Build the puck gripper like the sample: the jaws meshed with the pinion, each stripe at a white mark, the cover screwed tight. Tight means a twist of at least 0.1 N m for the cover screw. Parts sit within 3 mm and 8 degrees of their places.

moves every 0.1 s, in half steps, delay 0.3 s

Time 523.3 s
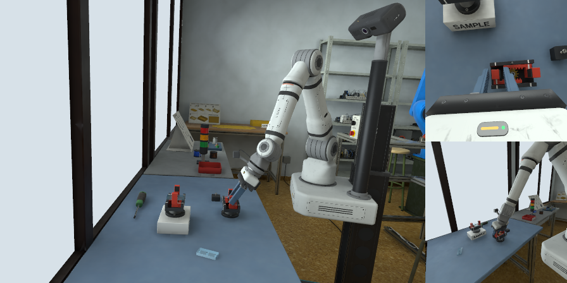C511 R521599495447585498496500600029e587469528

R481454443492468504540
R469474412492452504540
R466490394494442504540
R464506386496436504540
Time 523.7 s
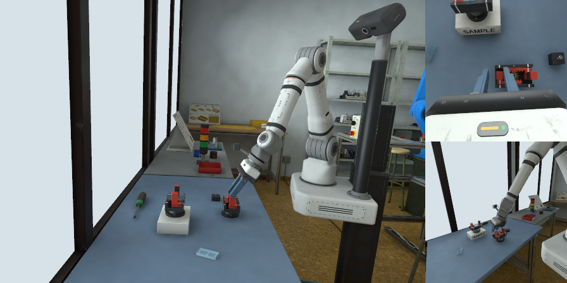C511 R520590490446584490486502599029e592466533

R466514386498436504539
R466520388498436504500
R468522388498438506500
R468530390496440508500
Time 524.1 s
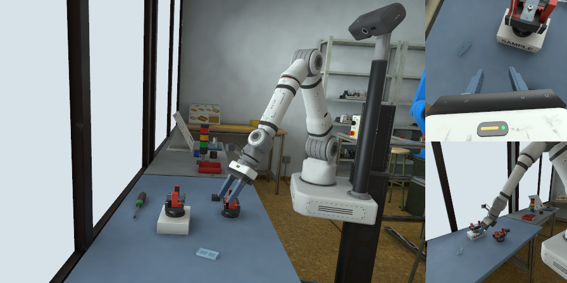C511 R513590468454582467446504584061e584471527

R470536394496442508500
R471544406498450506500
R476548423498460506500
R483546447498474504500
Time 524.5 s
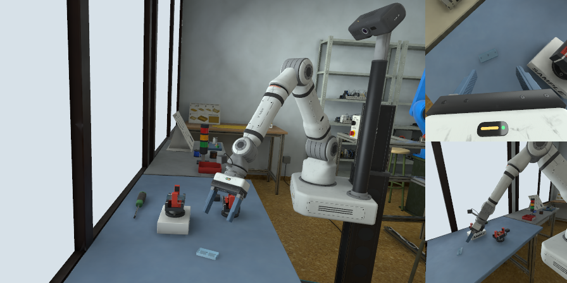C511 R506597444470580447414501551082e573482518

R490540467500486502500
R495524486500494500500
hold
hold
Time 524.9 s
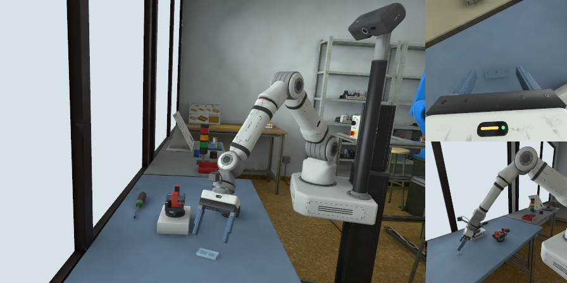C511 R503606434478579443407500536082e566493511

hold
hold
R500510498
R500520498
R500528496
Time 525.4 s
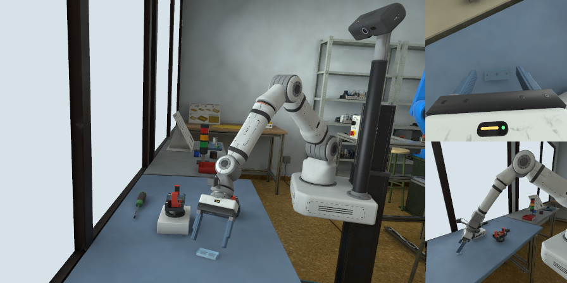C511 R503607434478579443407500536082e565494511

R500528498
R500524498
R498518498
R498510498
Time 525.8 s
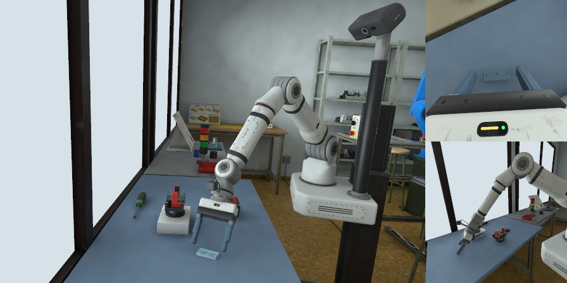C511 R503611433478579443407500536082e563497509

hold
hold
R500500500500500500460
R500500500500498500460
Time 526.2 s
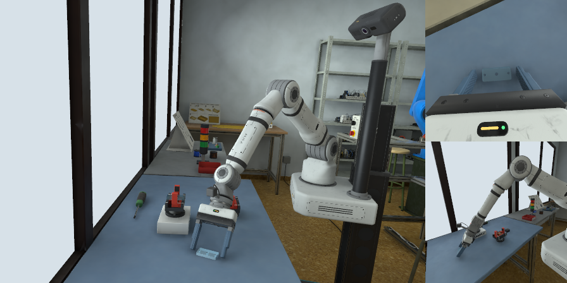C511 R502614433478579443407500536082e562499508

R500500500500498500460
R500500500500500500460
R502500500500500500460
R502500500500500500490
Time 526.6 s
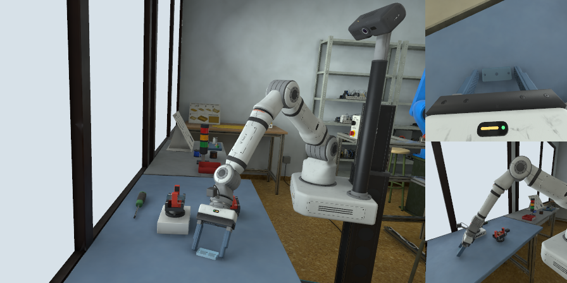C511 R502614433478579442406500535060e562499508

R500500500500500500490
R500500500500500500490
hold
hold
hold
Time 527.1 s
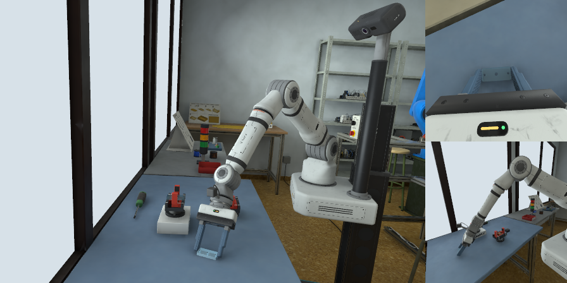C511 R502614433478579442406500535059e562499508

hold
R500486500
R500470502
R503444514500498500500
R509428528500494500500
R514416547500490500500
R521416563500486500500
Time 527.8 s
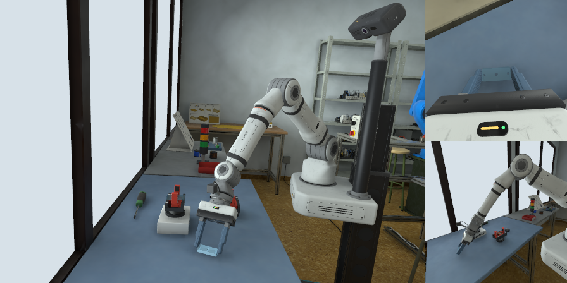C511 R503609434479579442406500535059e564496510

R524422577500482500500
R526428583500482498500
R527436590502482498500
R529442594502480500500
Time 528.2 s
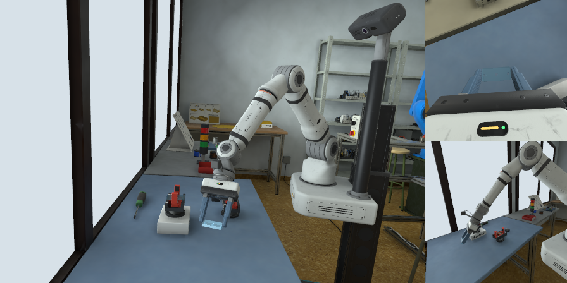C511 R506592446483579440403499526059e570482522

R529452598500480500500
R529460602500480498500
R530472606500482498500
R532482608502482500500
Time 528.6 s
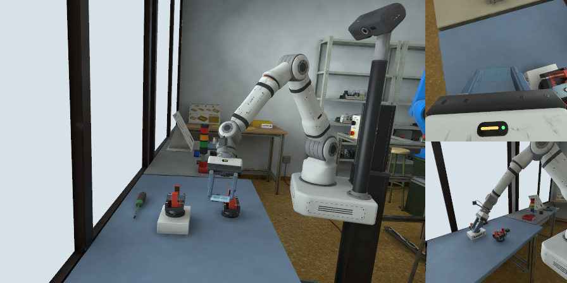C511 R512580464491579439401499513059e577472535

R532502608500484500500
R529524604500486500500
R525554591500490498500
R520572573502494500500
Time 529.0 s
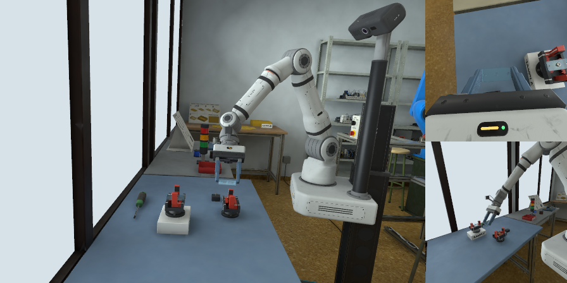C511 R518576486499579438400500502059e582466547

R513580551502496500500
R508572530
R505556514
R502538506
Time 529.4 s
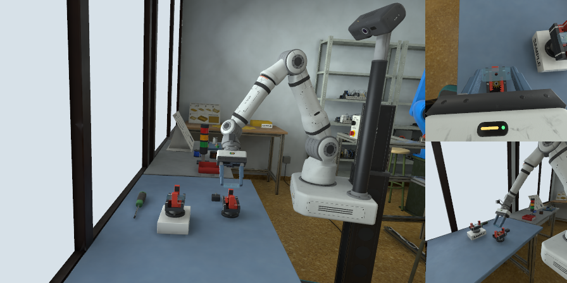C511 R523590502502579438400500496059e576469551

R500518502
hold
hold
hold
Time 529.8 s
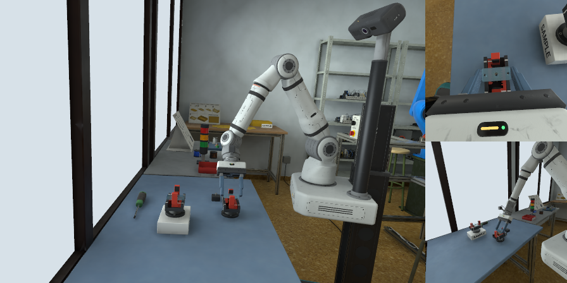C511 R523597503502579439400500496059e570472551

hold
R502502500500502500500
R502504500
R502506500
R500506500
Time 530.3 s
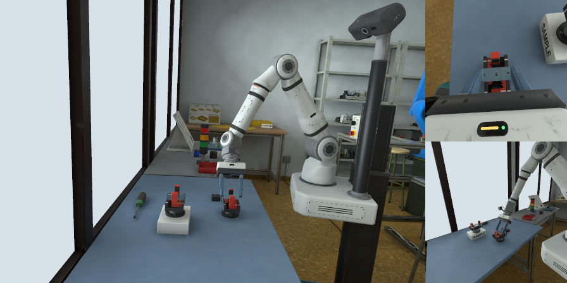C511 R523597503502579439400500497059e570472550

R500508500
R500510500
R500512500
R500512500
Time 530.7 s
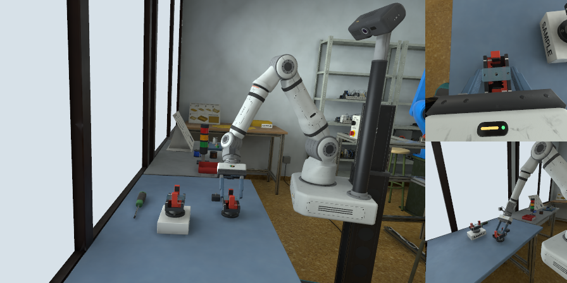C511 R523599503502579439400500497059e569473550

R500508500
hold
hold
R500504500500500500512
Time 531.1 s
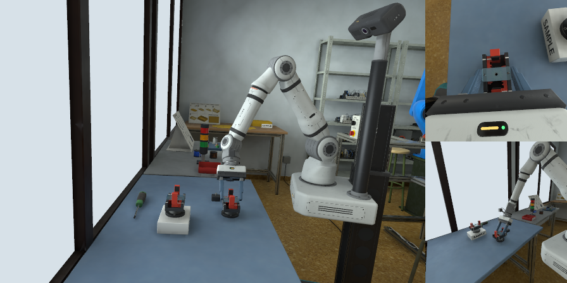C511 R523600503502579438400500497059e568474550

hold
hold
R498502500
R500492500
R502478502500500502500
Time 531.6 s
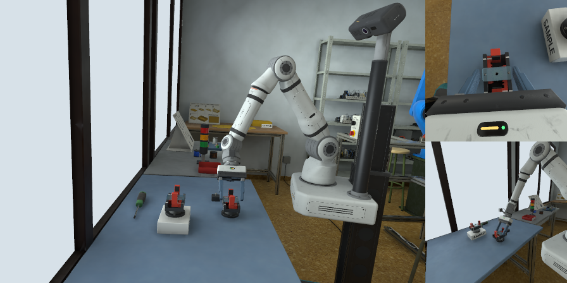C511 R523601503502579438400500497071e567474550

R496464506502512506500
R487450515501530512500
R479448525503546516460
R474456535507560516460
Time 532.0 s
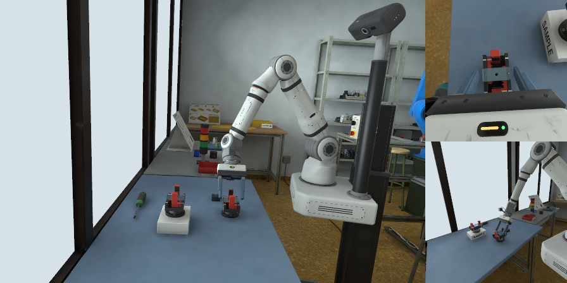C511 R523597504499579439400498500071e571472551

R472468543511568513460
R473478549516570507500
R475486553516572501466
R475492553514572495500
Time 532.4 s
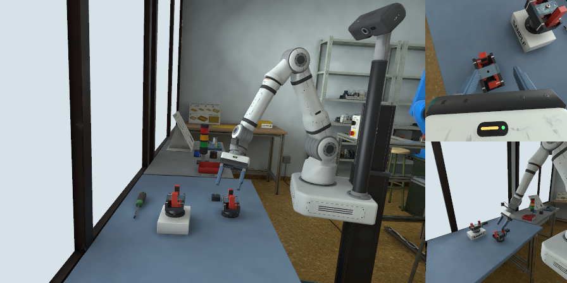C511 R518588510468580449408487537062e585464553

R479496549513564491500
R486500537509550488500
R491502526505536488500
R493502522503532488500
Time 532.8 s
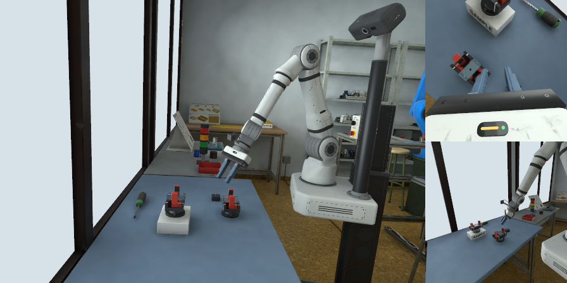C511 R513586521452585477435484574028e592461552

R493502522503530488500
R492508530501540482500
R490514538499556474500
R492526544496566464500
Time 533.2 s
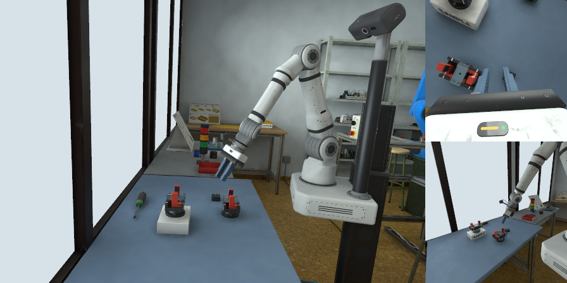C511 R512587526455589491454486588028e591461551

R494534540490566459500
R494546534488560459500
R496556530488552461500
R497560522492536468500
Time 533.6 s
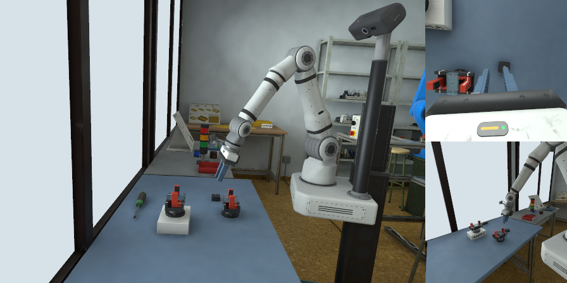C511 R510592533475597503492495600028e583465550

R499552514495520480500
R500534506499508490500
hold
R500502502
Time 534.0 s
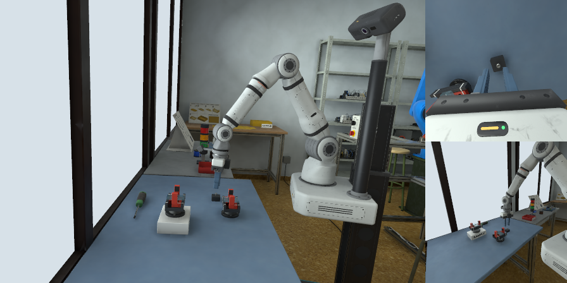C511 R509603538498600500519500598028e569473551

R502500502500500500500
hold
hold
R500506502
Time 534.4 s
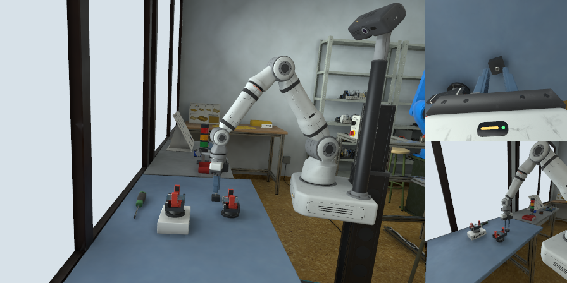C511 R509605539500600500520500598028e567474551

R502512504
R502518504
R502518502
R502514500
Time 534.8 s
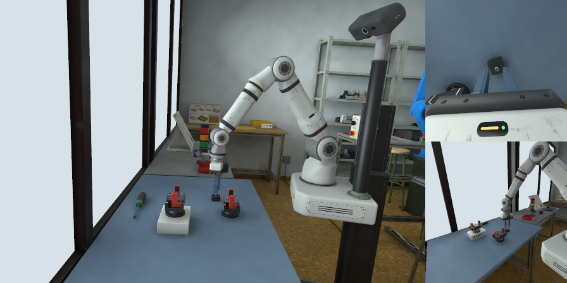C511 R510606539500600500520500598028e566475551

R500510500
hold
hold
R500500500500500500472
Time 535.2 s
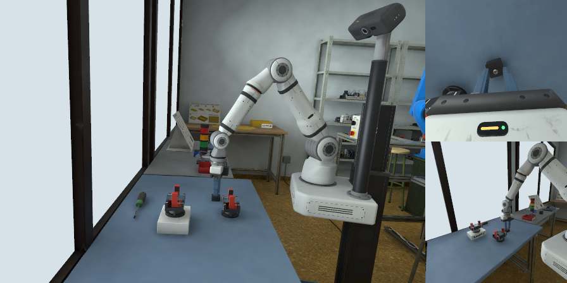C511 R510609539500600500520500598028e564476551

hold
hold
hold
hold
